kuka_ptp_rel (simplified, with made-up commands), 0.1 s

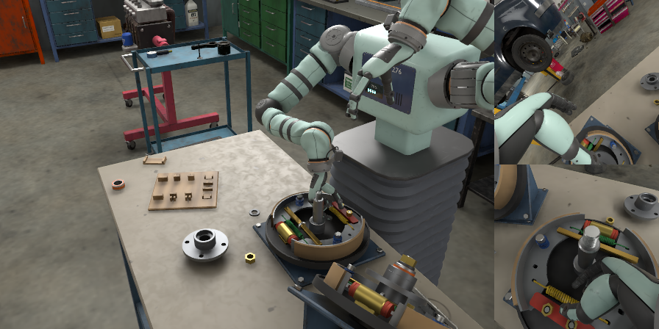R joints 52 21 -65 108 73 -93 138, 331 97 80, -42 55 -72, 83 -9 -55, 17, tips 12 19 104, 12 60 105, 6 36 62. L joints 100 87 -55 109 127 -110 83, 443 281 479, 0 1 -100, -100 0 0, 81, tips 13 10 103, 18 -89 104, 3 -90 105. Torso joints 317. Base. Camera 1031 804 814, -45 -73 -51, -84 54 -3

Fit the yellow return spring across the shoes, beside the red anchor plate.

R: PTP_REL {A1 -0.02, A2 0.14, A3 -0.25, A4 1.15, A5 0.02, A6 -0.70, A7 1.20}
R: GRIP(22.5)
L: PTP_REL {A1 0.06, A2 0.11, A3 0.03, A4 0.16, A5 0.09, A6 -0.03, A7 0.09}
